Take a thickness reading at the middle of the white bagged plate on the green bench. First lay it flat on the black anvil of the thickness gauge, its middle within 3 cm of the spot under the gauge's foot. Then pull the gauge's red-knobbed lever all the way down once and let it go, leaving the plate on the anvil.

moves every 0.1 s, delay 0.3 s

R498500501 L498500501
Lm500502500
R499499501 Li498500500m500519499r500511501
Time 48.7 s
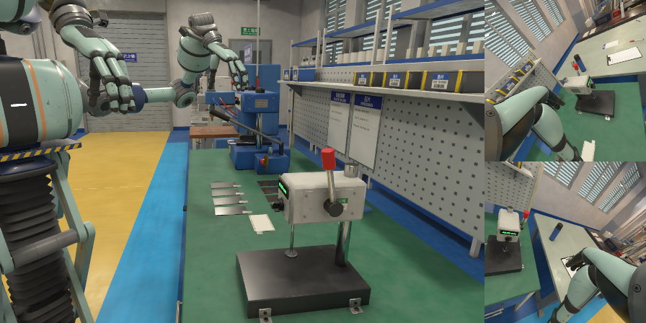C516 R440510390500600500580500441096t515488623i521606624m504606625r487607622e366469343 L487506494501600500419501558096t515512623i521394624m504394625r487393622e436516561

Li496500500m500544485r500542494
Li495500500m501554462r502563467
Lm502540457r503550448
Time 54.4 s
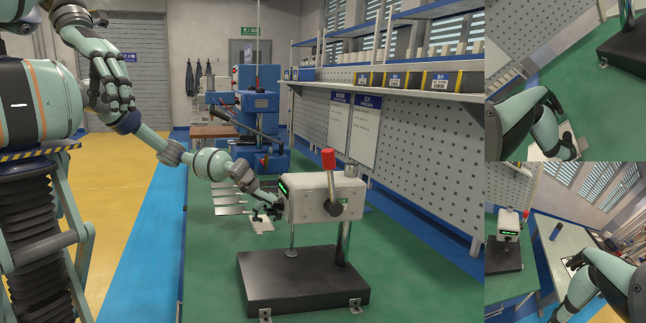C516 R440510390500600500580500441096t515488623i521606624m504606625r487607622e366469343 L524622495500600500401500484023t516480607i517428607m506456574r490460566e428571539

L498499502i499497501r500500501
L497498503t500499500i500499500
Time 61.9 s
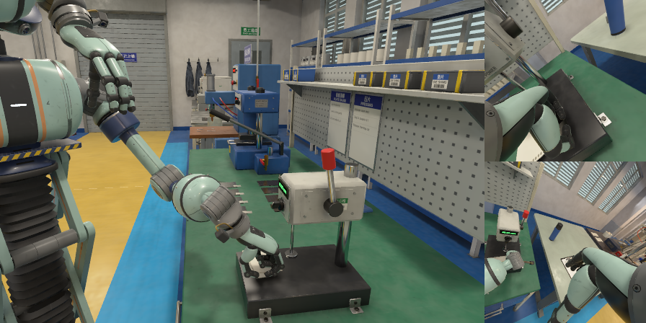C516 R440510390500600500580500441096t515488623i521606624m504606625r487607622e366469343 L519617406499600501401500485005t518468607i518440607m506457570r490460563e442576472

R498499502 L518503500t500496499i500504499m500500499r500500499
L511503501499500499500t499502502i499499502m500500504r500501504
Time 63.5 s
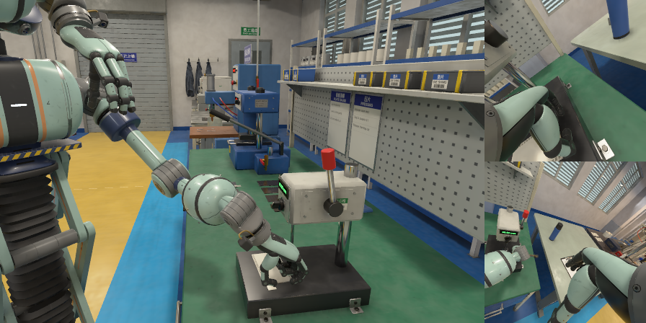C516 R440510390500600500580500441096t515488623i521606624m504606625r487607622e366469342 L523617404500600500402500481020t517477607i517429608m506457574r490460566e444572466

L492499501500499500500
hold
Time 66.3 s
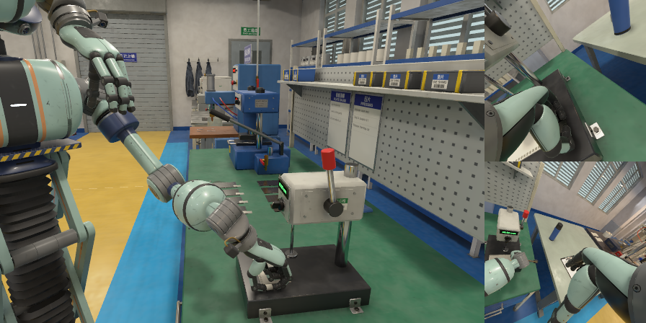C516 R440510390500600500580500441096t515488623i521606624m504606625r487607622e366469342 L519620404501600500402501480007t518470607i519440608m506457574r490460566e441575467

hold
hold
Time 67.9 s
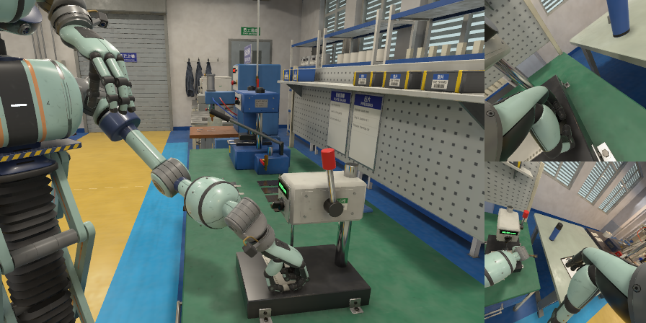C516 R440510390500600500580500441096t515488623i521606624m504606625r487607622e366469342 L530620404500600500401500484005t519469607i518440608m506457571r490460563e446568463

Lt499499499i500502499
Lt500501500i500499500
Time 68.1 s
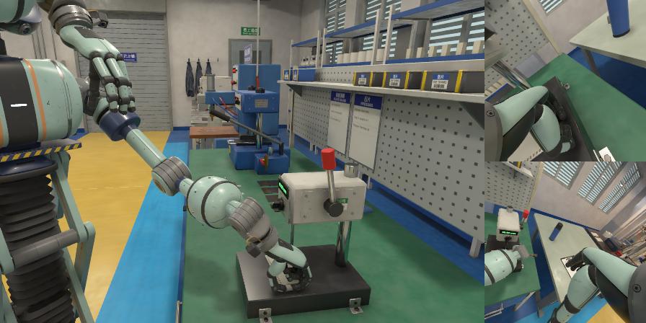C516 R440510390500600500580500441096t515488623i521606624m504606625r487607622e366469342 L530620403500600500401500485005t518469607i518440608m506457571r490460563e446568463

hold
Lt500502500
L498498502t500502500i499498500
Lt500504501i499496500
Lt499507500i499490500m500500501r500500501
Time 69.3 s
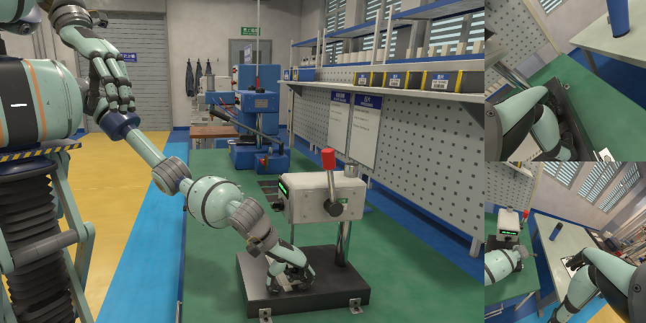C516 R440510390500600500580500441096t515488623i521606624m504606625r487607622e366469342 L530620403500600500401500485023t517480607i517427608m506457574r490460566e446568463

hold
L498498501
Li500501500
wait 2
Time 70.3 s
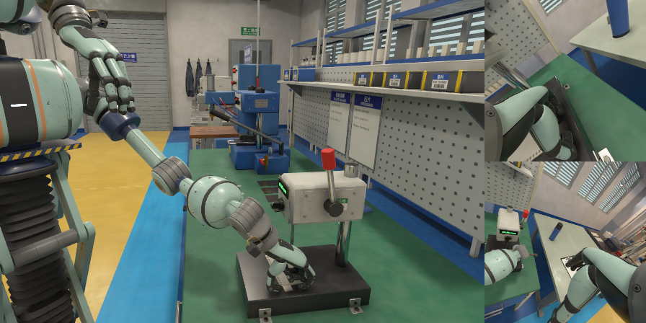C516 R439511390500600500581500441096t515488623i521606624m504606625r487607622e365469341 L530619403500600500401500485022t517479607i517427608m506457574r490460566e446568463

R479499486 L481467483502500490500i500499500
R480499487 L481461482502500489500e500492484
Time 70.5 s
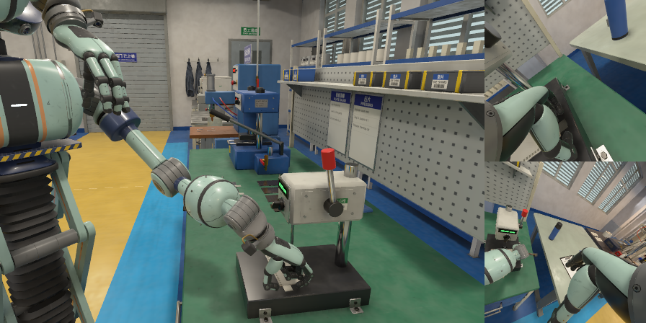C516 R436511387500600500580500441096t515488623i521606624m504606625r487607622e362469339 L526615401504600500401504485027t516482607i516423608m506457574r490460566e444570464

R483499489 L483456483502500488500e502489484
R487499492 L488452487502500489500e504487484
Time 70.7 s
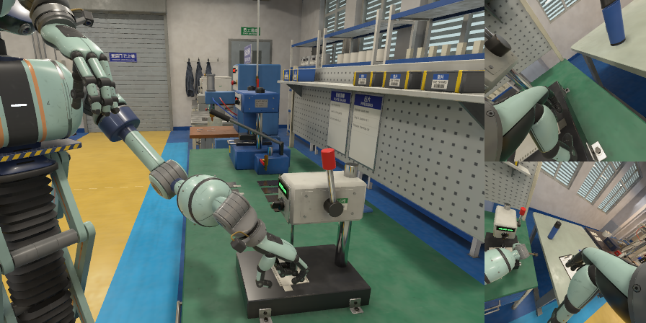C516 R432511384500600500580500441096t515488623i521606624m504606625r487607622e358470335 L523610398509600501402509485028t516483607i516423608m506457574r490460566e443571463

R491499496 L492451492502500491500e506485484
R496499499 L496450497501500492500e508483487
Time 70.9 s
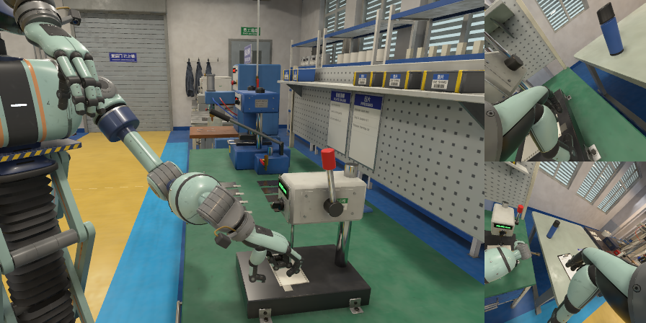C516 R428511380500600500581500441096t515488623i521606624m504606625r487607622e354471333 L519599392521598503403521485029t516483607i516423608m506457574r490460566e443571461

L499449501501500493500e510480488
L501449503501500494500e511479489
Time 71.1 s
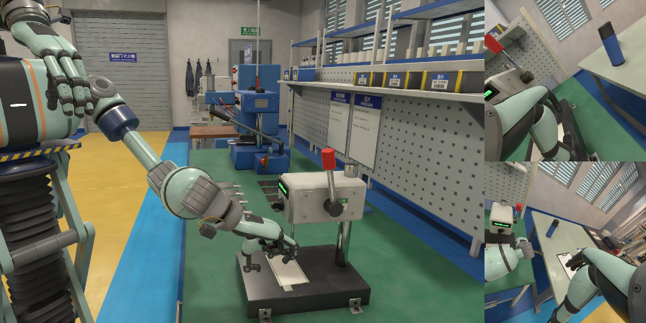C516 R426511379500600500581500441096t515488623i521606624m504606625r487607622e352471331 L518588390528596504405528486029t516483607i516423608m506457574r490460566e444569460

L501449503501500494500e511478488
L501449503501500494500e511477488
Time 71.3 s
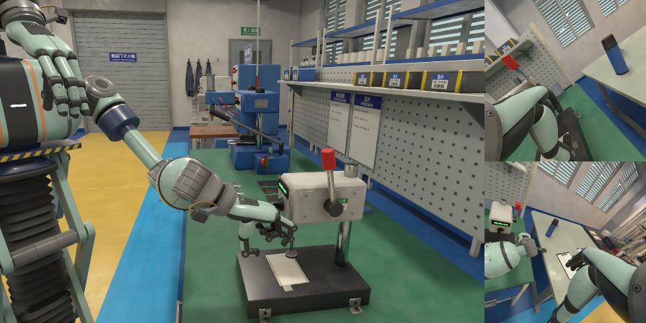C516 R426510379500600500580500441096t515488623i521606624m504606625r487607622e352471331 L518577390533594505407533486029t516483607i516423608m506457574r490460566e446566459

L502449503501500495500e511475488
L506450506501500495500e512473489
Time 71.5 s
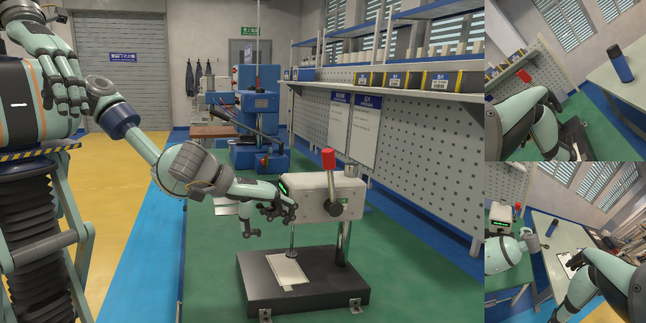C516 R426510379500600500580500441096t515488623i521606624m504606625r487607622e352471331 L518568390536593505408537486029t516483607i516423608m506457574r490460566e449562458

R498499502 L511453510501500496500
L519457516
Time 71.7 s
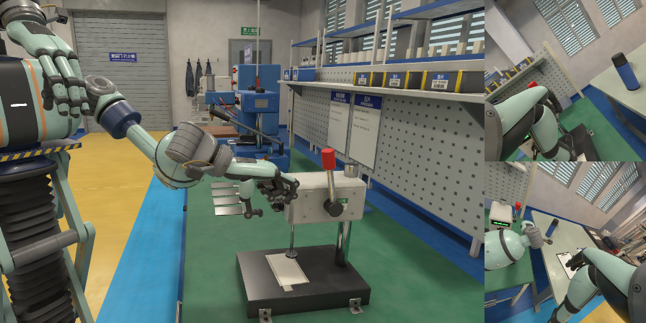C516 R426510379500600500580500441096t515488623i521606624m504606625r487607622e352471331 L519554391541591506410541486029t516483607i516423608m506457574r490460566e451558457

L527464520500500501500
L533471524500500503500
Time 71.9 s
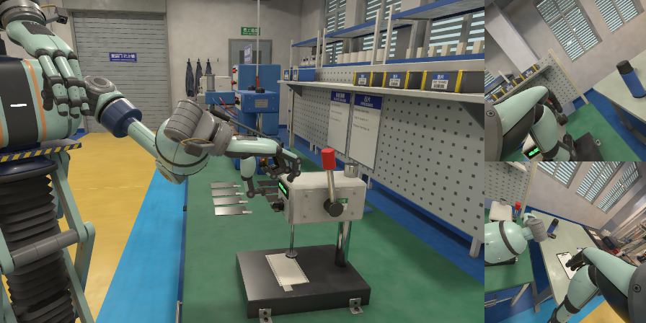C516 R426510379500600500580500441096t515488623i521606624m504606625r487607622e352471331 L521546392543590506411544487029t516483607i516423608m506457574r490460566e454552456

L536479526499500504500
L535494523499500505500
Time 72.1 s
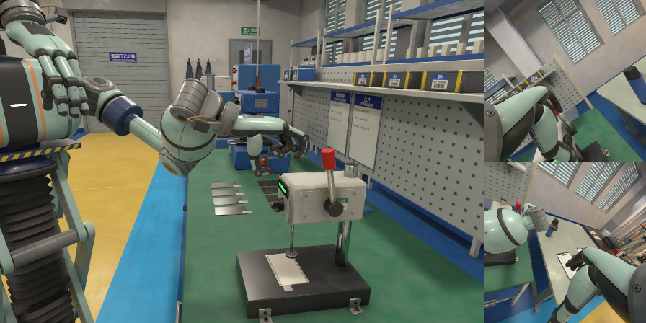C516 R425510379500600500581500441096t515488623i521606624m504606625r487607622e352471331 L526537396544590507411544487029t516483607i516423608m506457574r490460566e457547457

L530508518499500505500
L521517511499500505500
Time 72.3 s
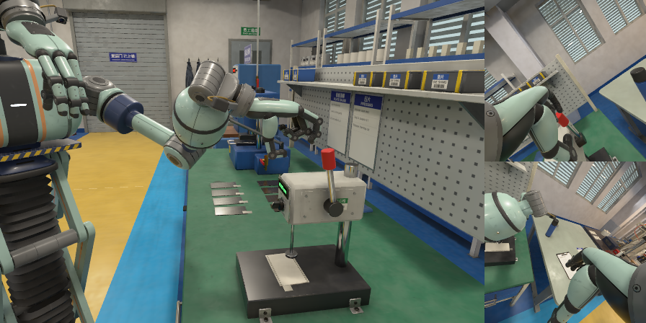C516 R425510379500600500580500441096t515488623i521606624m504606625r487607622e352471331 L534531401541591507410541487029t516483607i516423608m506457574r490460566e460542459

L512521506499500504500
L506517502499500503500
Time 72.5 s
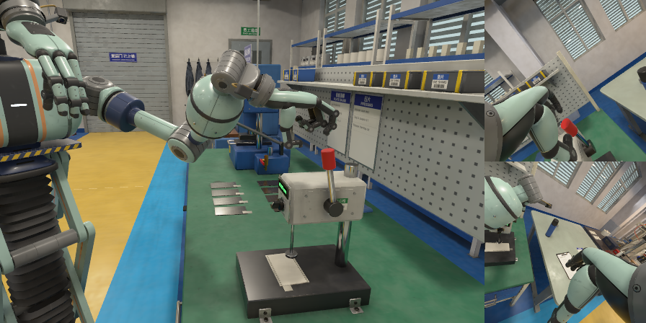C516 R426510379500600500580500441096t515488623i521606624m504606625r487607622e352471331 L542531405537593506408537486029t516483607i516423608m506457574r490460566e461540460

L502511502
L499504502
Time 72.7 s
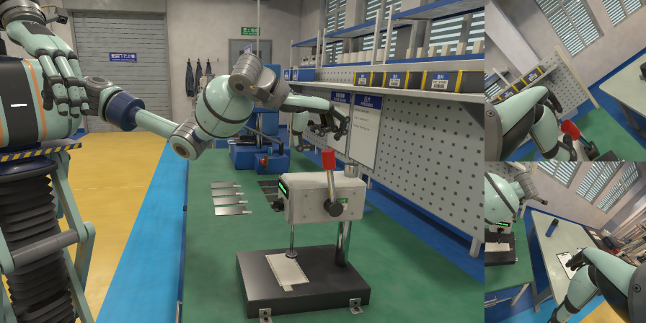C516 R426510379500600500580500441096t515488623i521606624m504606625r487607622e352471331 L547537407532594505407533486029t516483607i516423608m506457574r490460566e461540461

L499501502500500500500
hold
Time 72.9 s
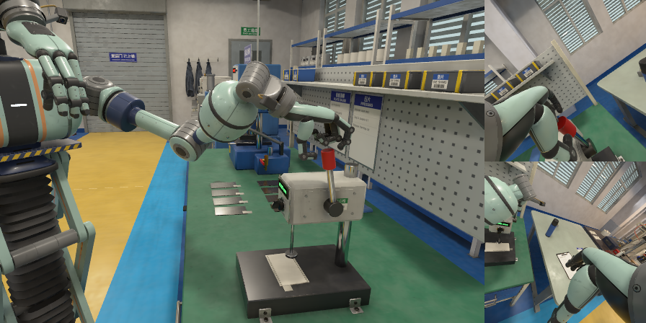C516 R426510379500600500580500441096t515488623i521606624m504606625r487607622e352471331 L548540407531595505406531486029t516483607i516423608m506457574r490460566e461541461

hold
Lt500498500i500502500
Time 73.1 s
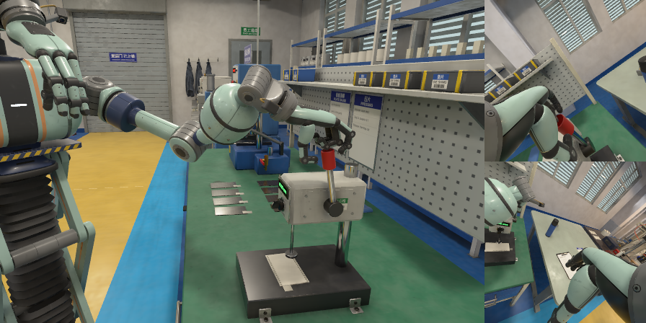C516 R425510379500600500580500441096t515488623i521606624m504606625r487607622e352471331 L548540408531595505406531486029t516483607i516423608m506457574r490460566e461541461

Lt501495500i501505500
Lt501492500i501508500
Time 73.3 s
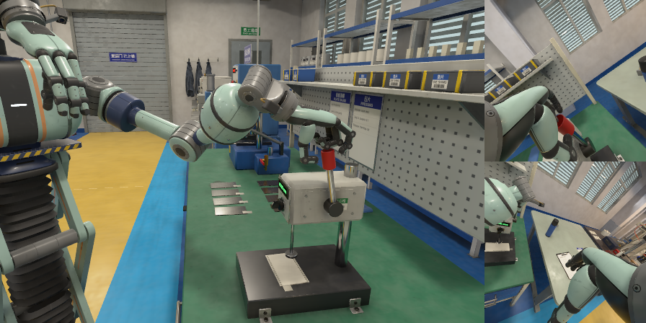C516 R425510379500600500580500441096t515488623i521606624m504606625r487607622e352471331 L548540408531595505406531486029t516483607i516423608m506457574r490460566e461541461

Lt501490500i501510500
Lt501491500i501511500
Li501505500
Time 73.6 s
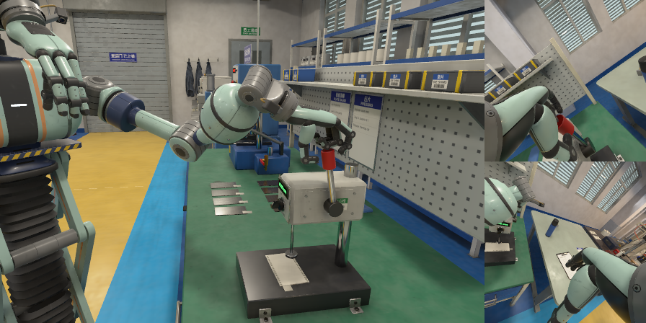C516 R425510379500600500580500441096t515488623i521606624m504606625r487607622e352471331 L548540408531595505406531486022t516479607i517427608m506457574r490460566e461541461

Lt501497500i500499500
Lt499505499i500503499
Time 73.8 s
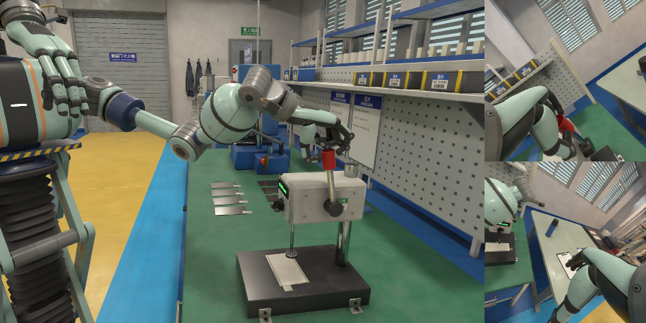C516 R425510379500600500580500441096t515488623i521606624m504606625r487607622e352471331 L548540408531595505406531486014t517474607i517432608m506457574r490460566e461541461

Lt499501498i501507497m500500498r500500498
Lt500497497i502511496m500500497r500500497
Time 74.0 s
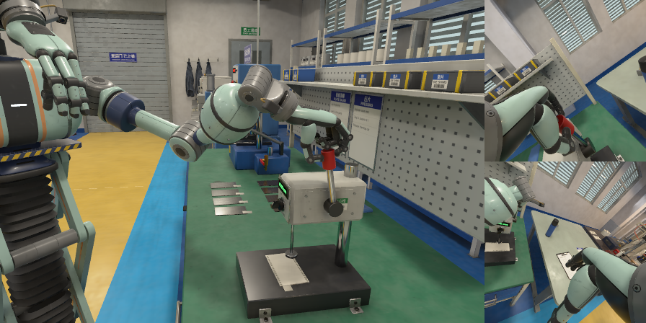C516 R426510379500600500580500441096t515488623i521606624m504606625r487607622e352471331 L548540408531595505406531486011t517472607i518434608m506457574r490460566e461541461

Li502510496m500500497r500500497
Lt501492498i502511496m500500497r500500497
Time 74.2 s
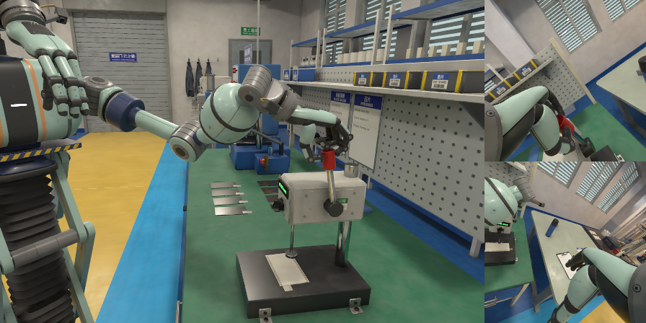C516 R425510379500600500580500441096t515488623i521606624m504606625r487607622e352471331 L548540407531595505406531486013t517473606i517434608m506457574r490460566e461541461

Lm500500497r500500497
Lm500500497
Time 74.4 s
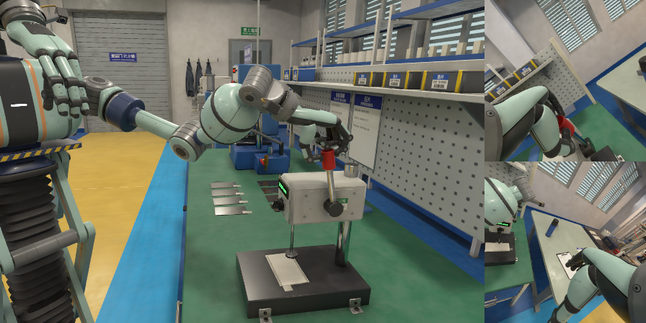C516 R426510379500600500580500441096t515488623i521606624m504606625r487607622e352471331 L548540408531595505406531486012t517473606i518435608m506457572r490460564e461541461

Lm500500497r500499497
Li502512494m500500497
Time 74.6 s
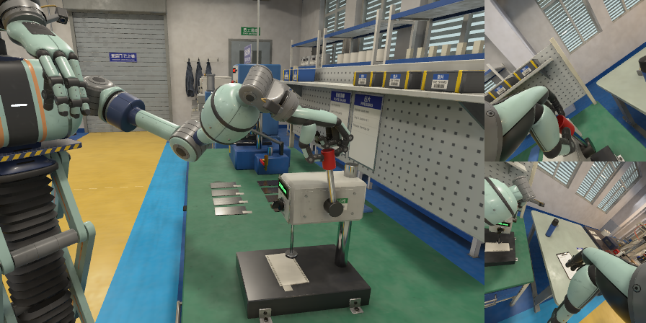C516 R426510379500600500580500441096t515488623i521606624m504606625r487607622e352471331 L548540408531595505406531486011t517472606i518435608m506457569r490460561e461541461

hold
Lm500500497r500499498
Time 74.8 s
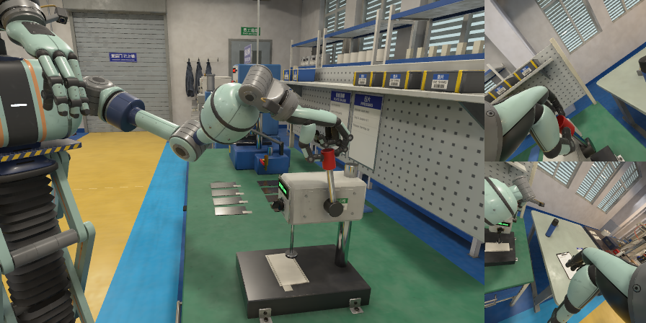C516 R426510379500600500580500441096t515488623i521606624m504606625r487607622e352471331 L548540408531595505406531486011t517472607i518435609m506457567r490459560e461541461

hold
R498499501
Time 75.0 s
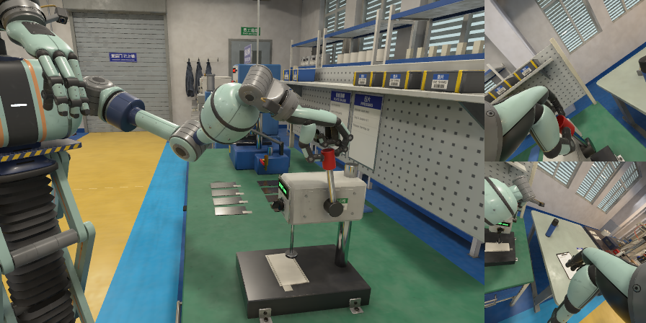C516 R426510379500600500580500441096t515488623i521606624m504606625r487607622e352471331 L548540408531595505406531486011t517472607i518435609m506457566r490459558e461541461

R497498502 Lm500499499r500499499
hold
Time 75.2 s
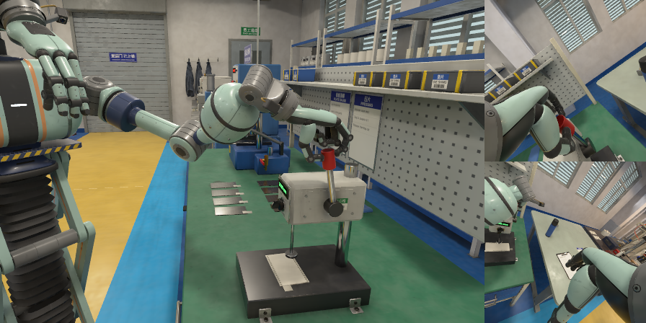C516 R426510379500600500580500441096t515488623i521606624m504606625r487607622e352471331 L548540408531595505406531486011t517472607i518435609m506456564r490458557e461541461

hold
hold
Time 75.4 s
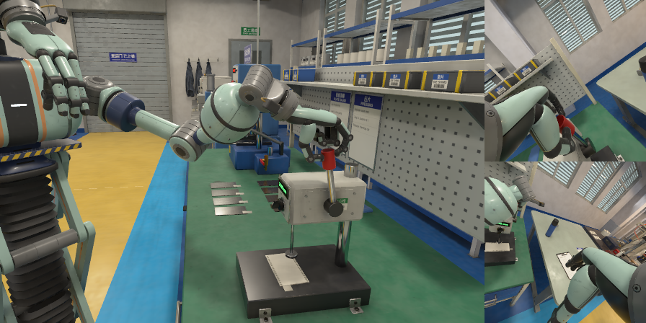C516 R425510379500600500580500441096t515488623i521606624m504606625r487607622e352471331 L548540408531595505406531486011t517472607i518435609m507456563r490458557e461541461

L493501500500500498500
L488502499501500495500e497505499
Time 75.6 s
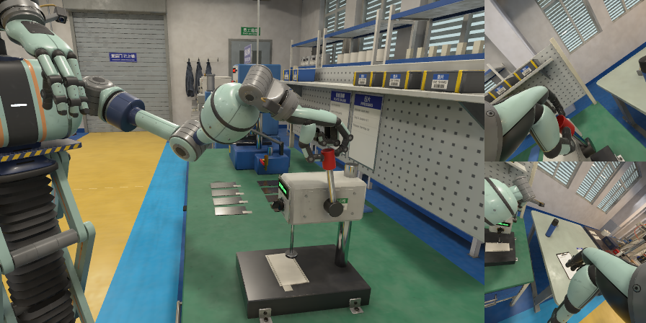C516 R425510379500600500580500441096t515488623i521606624m504606625r487607622e352471331 L548540408531595505406531486012t517472607i518435609m506456563r490457556e461541461

L482504499501500491500e497512503
L478507498501500488500
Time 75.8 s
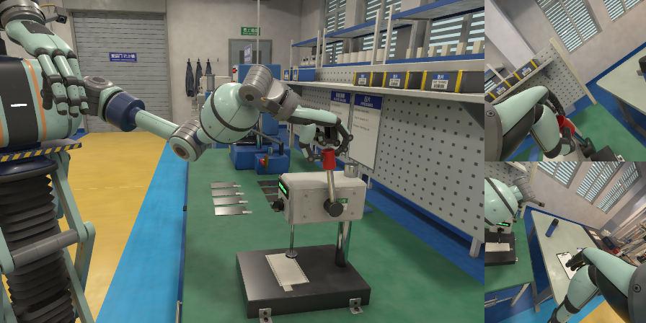C516 R425510379500600500580500441096t515488623i521606624m504606625r487607622e352471331 L548540408532595505406532486012t517472607i518435609m506456563r490457556e461542461

L475511498502500486500
L474514498502500486500
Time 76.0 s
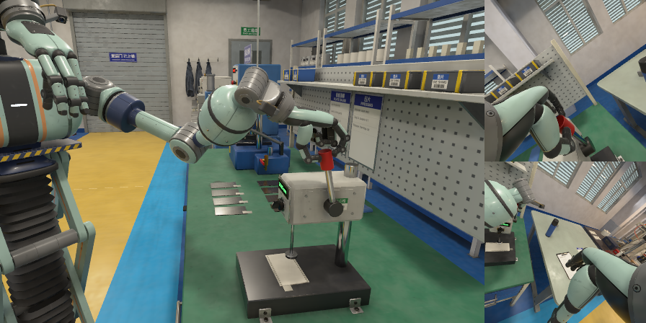C516 R425510379500600500580500441096t515488623i521606624m504606625r487607622e352471331 L546541407536593505408536486012t518472607i518436608m506456563r490457556e461545463

L474517498502500485500
L476519498503500485500
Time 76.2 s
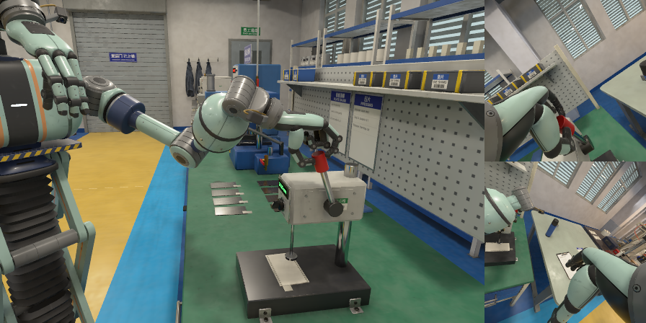C516 R425510379500600500580500441096t515488623i521606624m504606625r487607622e352471331 L540543406547588507413548487011t518472607i519436608m506456563r490457556e459551466

L479520499502500486500
L481521499502500487500
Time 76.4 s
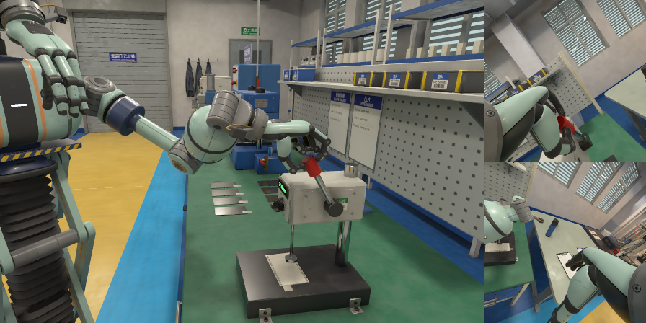C516 R425510379500600500580500441096t515488623i521606624m504606625r487607622e352471331 L537545406555583508418555487011t518472607i519436608m506456563r490457556e457557469

L483521500502500488500
L486521500502500489500
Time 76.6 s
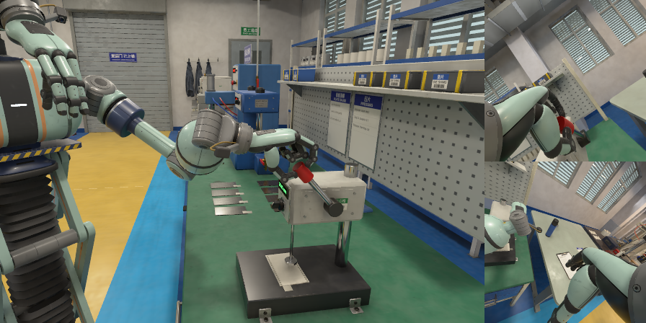C516 R425510379500600500580500441096t515488623i521606624m504606625r487607622e352471331 L533549405564576509425565489012t518472607i519436608m506456563r490457556e454562472

L490518501501499491500
L492516501501500494500
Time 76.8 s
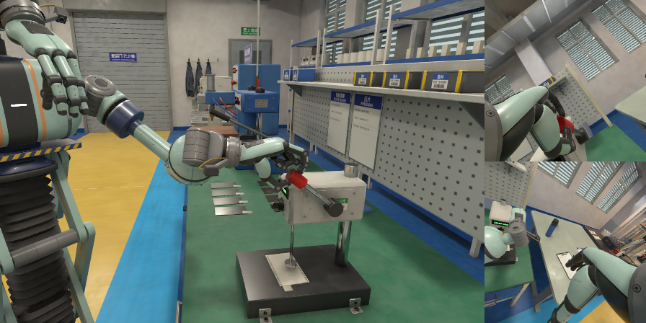C516 R425510379500600500580500441096t515488623i521606624m504606625r487607622e352471331 L530552404572569510432572490012t518472607i519436608m506456563r490457556e452566474

L494514502501500496500
L496510502501500497500t499493495i501512496m500499500
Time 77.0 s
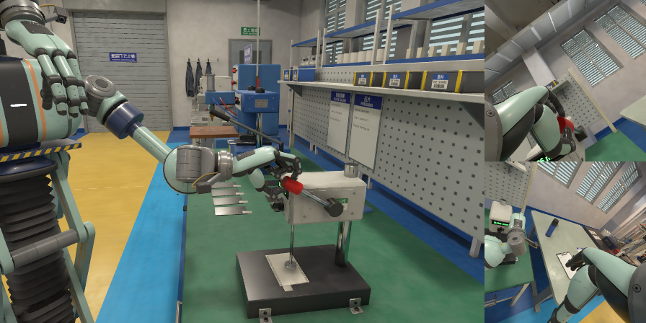C516 R425510379500600500580500441096t515488623i521606624m504606625r487607622e352471331 L527556404577562511438578491012t518472608i519435608m506456563r490457556e450568475

L497510502
Lt499495497
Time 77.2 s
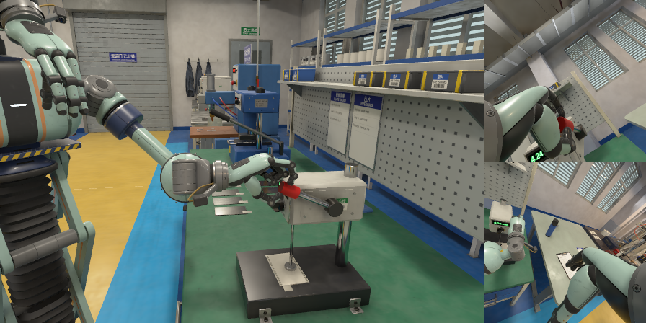C516 R425510379500600500580500441096t515488623i521606624m504606625r487607622e352471331 L526558404581558512443582491012t518472607i519434608m506456563r490457556e450569476

hold
hold
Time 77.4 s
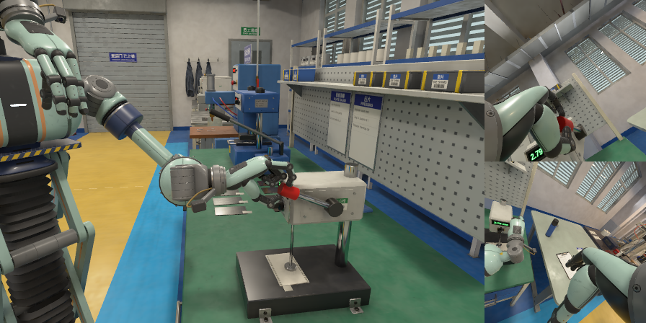C516 R425510379500600500580500441096t515488623i521606624m504606625r487607622e352471331 L526558404582556512445583492012t518471606i518433609m506455563r490457556e449570476

L500506504500500503500t499497500i501511496
L501503504500500504500t500499500i501504499
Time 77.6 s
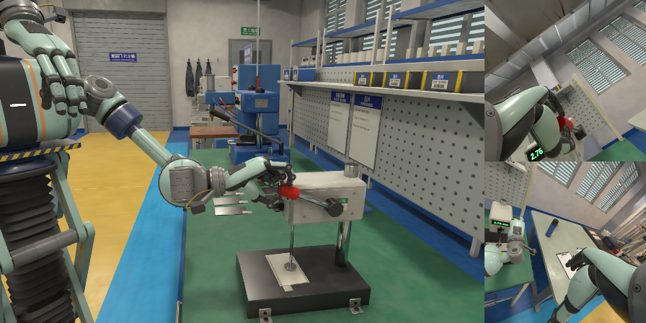C516 R425510379500600500580500441096t515488623i521606624m504606625r487607622e352471331 L526558404582556512445583492012t518470605i518432609m506455563r490457556e449570476

L502502504500499503500t500500499i500499500e503494493
L502500504499499502500t500500499
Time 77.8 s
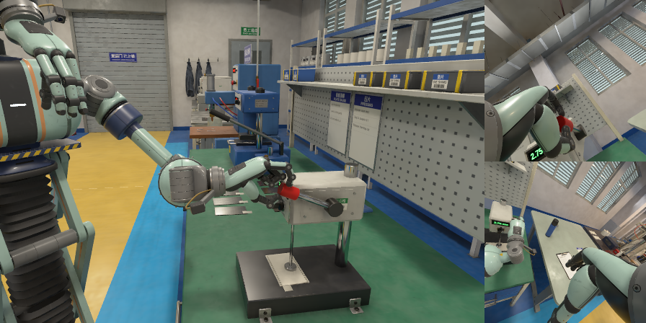C516 R425510379500600500580500441096t515488623i521606624m504606625r487607622e352471331 L526558404582557511444582492012t518470605i518433609m506455563r490457556e449570476

L502495503499500502500t500501500
L500491502500500503500t500502500i500502499
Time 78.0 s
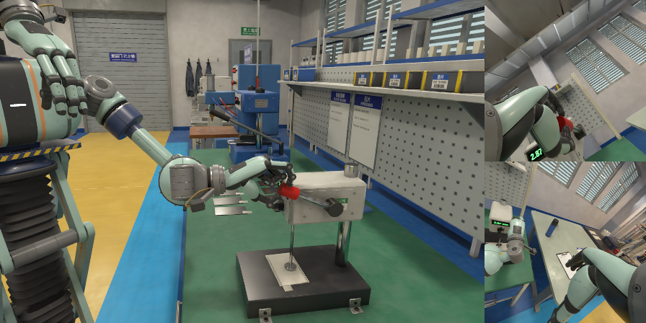C516 R425510379500600500580500441096t515488623i521606624m504606625r487607622e352471331 L526558404580558512442581492012t518471606i518432609m506455563r490457556e450569476

L496487502500500503500t500504501i500502499
L489484501499500503500t499507502i499500498m500501503r500501503
